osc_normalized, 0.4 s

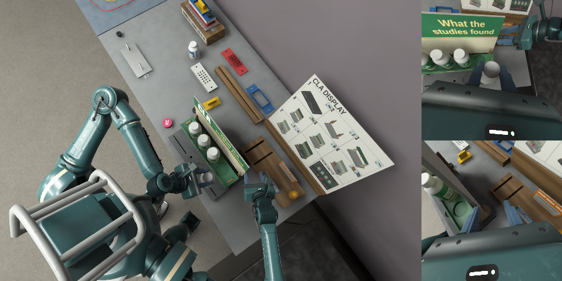R 471 -263 1003, 55 48 -68, 65 -76 -1, 52. L 344 -126 1125, 56 -41 -72, -58 -82 1, 35. Base. Camera 259 -211 2005, 22 17 -96, 59 -81 -1

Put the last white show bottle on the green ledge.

[0.000, 0.000, 0.000, 0.000, 0.000, 0.000, 0.05, 0.161, -0.034, -0.115, -0.018, 0.000, -0.459, 1.00, 0.000, 0.000, 0.000]
